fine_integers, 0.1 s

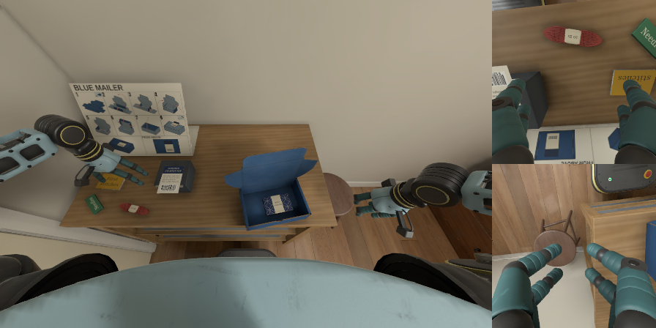R 276 -381 911, 9 0 -100, 11 99 1, 30, tips 18 -23 131, 19 23 131, -19 23 131, -19 -23 131. L 384 423 922, -1 -1 -100, 9 100 -2, 112, tips 19 68 130, 19 -68 130, -19 -68 130, -19 68 130. Base. Head 0 58. Camera 121 0 1426, 53 0 -85, 0 -100 0
27618,-38120,91143,1638,30507,11,2971,1834,-2261,13086,1857,2330,13137,-1857,2270,13104,-1857,-2325,13088,38440,42289,92196,-1449,-31254,232,11170,1907,6835,12992,1857,-6788,13002,-1857,-6788,12997,-1857,6821,12983,0,0,0,-4,10117

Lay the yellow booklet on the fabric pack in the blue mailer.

27619,-38142,91139,1639,30499,13,3016,1835,-2209,13108,1857,2354,13121,-1857,2186,13063,-1857,-2322,13083,40248,49061,91735,-1217,-31335,25,11170,1906,6838,12988,1857,-6796,12996,-1857,-6795,12991,-1857,6826,12978,6,9,-2,-2,10116
